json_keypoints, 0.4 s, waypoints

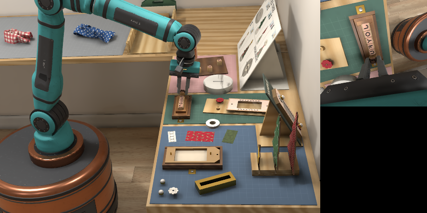R 701 -123 858, -14 -1 -99, -99 -7 14, 19. Camera 983 -1813 1862, -18 83 -53, 98 17 -8
{"arm": {"points": [718.1, -122.0, 976.7, 720.6, -121.6, 855.1, 682.2, -124.4, 860.5]}}

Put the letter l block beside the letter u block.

{"arm": {"points": [718.8, -124.7, 969.3, 712.2, -124.9, 849.0, 692.4, -126.3, 851.8]}}
